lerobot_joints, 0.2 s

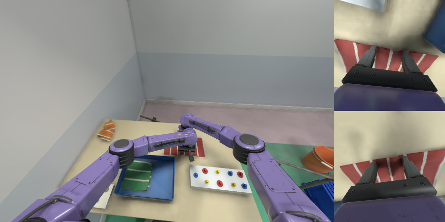R joints 75 13 77 53 -70 -80 -114, 595 -98 814, 0 0 -100, -1 -100 0, 70. L joints 64 -4 88 61 -88 -92 96, 476 -98 815, 4 0 -100, 1 100 0, 70. Torso joints 816. Base. Head 3 44. Camera 129 5 1536, 72 4 -69, 5 -100 0
{"right_j1.pos": 74.7, "right_j2.pos": 13.1, "right_j3.pos": 76.7, "right_j4.pos": 53.0, "right_j5.pos": -69.6, "right_j6.pos": -80.0, "right_j7.pos": -114.2, "right_grip.pos": 75, "left_j1.pos": 63.7, "left_j2.pos": -4.4, "left_j3.pos": 88.1, "left_j4.pos": 61.2, "left_j5.pos": -88.0, "left_j6.pos": -92.1, "left_j7.pos": 95.8, "left_grip.pos": 75, "t1.pos": 816.2, "forward.pos": 0.0, "left.pos": 0.0, "turn_left.pos": 0.0, "pan.pos": 3.1, "tilt.pos": 44.0}

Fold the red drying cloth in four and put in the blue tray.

{"right_j1.pos": 74.2, "right_j2.pos": 12.7, "right_j3.pos": 76.6, "right_j4.pos": 52.1, "right_j5.pos": -69.7, "right_j6.pos": -79.6, "right_j7.pos": -114.9, "right_grip.pos": 75, "left_j1.pos": 63.4, "left_j2.pos": -4.7, "left_j3.pos": 88.0, "left_j4.pos": 60.5, "left_j5.pos": -88.1, "left_j6.pos": -91.7, "left_j7.pos": 95.3, "left_grip.pos": 75, "t1.pos": 815.6, "forward.pos": 0.0, "left.pos": 0.0, "turn_left.pos": 0.0, "pan.pos": 3.1, "tilt.pos": 44.0}
